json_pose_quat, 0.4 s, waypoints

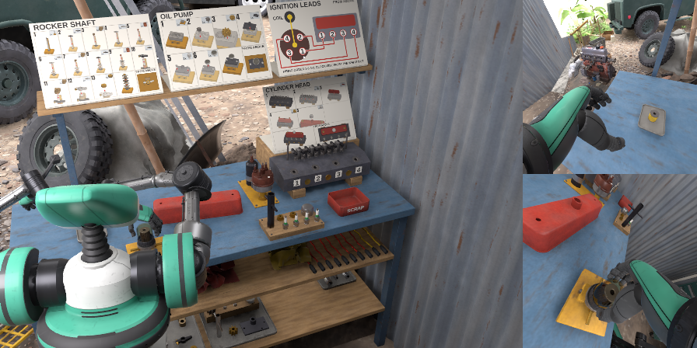R 492 -65 107, 0 1 -100, 14 -99 -1, 63, tips 15 8 124, 21 86 126, 4 86 125, -13 85 122, -28 88 109. L 482 229 263, 40 -26 -88, -55 -83 0, 76, tips 15 -1 124, 21 -92 126, 4 -92 125, -12 -93 122, -27 -93 108. Base. Camera -976 -265 1186, 85 -13 -51, -15 -99 0
{"right": {"position": [0.492, -0.065, 0.107], "rotation": [0.003, -0.998, -0.070, -0.002], "gripper": 0.063, "thumb": [0.015, 0.008, 0.124], "index": [0.021, 0.086, 0.126], "middle": [0.004, 0.086, 0.125], "ring": [-0.013, 0.085, 0.122], "little": [-0.028, 0.088, 0.109]}, "left": {"position": [0.482, 0.229, 0.263], "rotation": [0.068, 0.929, -0.280, 0.234], "gripper": 0.076, "thumb": [0.015, -0.001, 0.124], "index": [0.021, -0.092, 0.126], "middle": [0.004, -0.092, 0.125], "ring": [-0.012, -0.093, 0.122], "little": [-0.027, -0.093, 0.108]}, "base": [0.000, 0.000, 0.000]}

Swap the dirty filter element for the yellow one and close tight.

{"right": {"position": [0.489, -0.067, 0.105], "rotation": [-0.002, -0.963, 0.270, 0.007], "gripper": 0.062, "middle": [0.004, 0.085, 0.125], "little": [-0.027, 0.088, 0.109]}, "left": {"position": [0.482, 0.228, 0.263], "thumb": [0.015, -0.002, 0.124], "index": [0.021, -0.092, 0.125], "middle": [0.004, -0.093, 0.125], "ring": [-0.013, -0.093, 0.122], "little": [-0.027, -0.094, 0.108]}}
